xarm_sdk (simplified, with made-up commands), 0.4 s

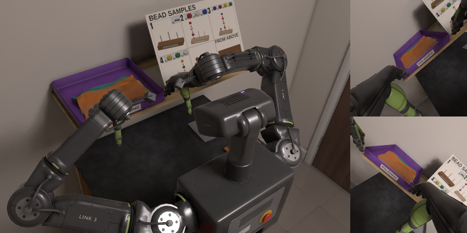R 364 -47 429, 7 2 -100, 99 10 8, 96, tips 15 -10 124, 21 104 124, 4 104 126, -13 105 122, -28 100 105. L 362 196 430, 9 -1 -100, -99 10 -9, 96, tips 15 11 123, 21 -102 125, 4 -104 126, -13 -105 122, -28 -103 103. Base. Camera -353 470 1119, 62 -44 -65, -57 -82 2
right.set_servo_cartesian([363.8, -47.2, 429.4, 175.6, -0.8, 96.1])
right.set_gripper_position(850)
right.move_thumb(14.6, -10.1, 123.6)
right.move_index(20.8, 104.1, 124.5)
right.move_middle(3.7, 104.1, 125.7)
right.move_ring(-12.8, 104.8, 121.9)
right.move_little(-27.6, 99.7, 104.7)
left.set_servo_cartesian([362.1, 196.4, 429.6, -174.6, -0.1, -95.8])
left.set_gripper_position(850)
left.move_thumb(15.0, 10.5, 123.4)
left.move_index(21.0, -102.0, 125.4)
left.move_middle(3.5, -104.4, 125.6)
left.move_ring(-13.0, -104.9, 121.8)
left.move_little(-27.9, -102.9, 102.9)
base.move(0.0, 0.0, 0.0)

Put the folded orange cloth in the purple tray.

finish()
